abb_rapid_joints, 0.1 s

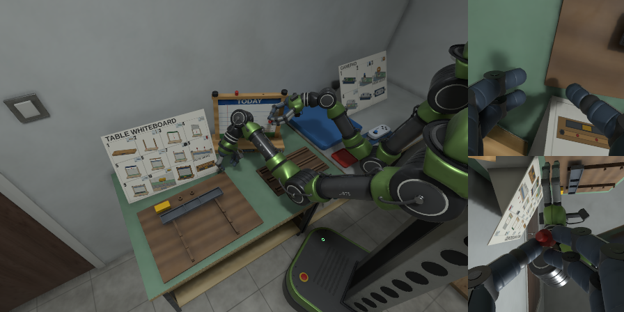R joints -2 5 128 21 -62 -124, 582 -56 248, 41 81 -41, -90 43 -6, 4, tips 0 -12 145, 12 14 147, -12 4 145. L joints -14 35 76 -42 -105 -104, 662 153 78, 0 1 -100, 24 97 1, 38, tips 0 28 146, 12 -27 147, -12 -27 147. Torso joints 539. Base. Camera 233 686 874, 41 -55 -73, -80 -61 1
T_ROB_R: MoveAbsJ [-2.3,4.8,128.4,20.7,-61.9,-124.5], vmax, fine, tool0;
T_ROB_R: g_MoveTo 3.8;
T_ROB_R: Set_thumb [0.0,-12.1,145.3];
T_ROB_R: Set_index [11.5,13.6,147.3];
T_ROB_R: Set_middle [-11.5,3.9,145.0];
T_ROB_L: MoveAbsJ [-13.7,34.9,76.1,-42.2,-105.4,-104.1], vmax, fine, tool0;
T_ROB_L: g_MoveTo 37.6;
T_ROB_L: Set_thumb [0.0,27.9,145.6];
T_ROB_L: Set_index [11.5,-26.9,146.8];
T_ROB_L: Set_middle [-11.5,-26.8,146.8];
Set_torso [539.1];
Set_base [0.0,0.0,0.0];

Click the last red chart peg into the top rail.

T_ROB_R: MoveAbsJ [-7.8,5.8,119.5,14.0,-60.2,-116.8], vmax, fine, tool0;
T_ROB_R: g_MoveTo 0.0;
T_ROB_R: Set_thumb [0.0,-7.6,143.8];
T_ROB_R: Set_index [11.5,4.8,144.3];
T_ROB_R: Set_middle [-11.5,3.6,144.8];
T_ROB_L: MoveAbsJ [-13.8,34.9,76.1,-42.2,-105.3,-104.1], vmax, fine, tool0;
T_ROB_L: g_MoveTo 37.5;
T_ROB_L: Set_thumb [0.0,28.0,145.5];
T_ROB_L: Set_index [11.5,-27.0,146.7];
T_ROB_L: Set_middle [-11.5,-26.9,146.7];
Set_base [0.0,-0.1,0.0];
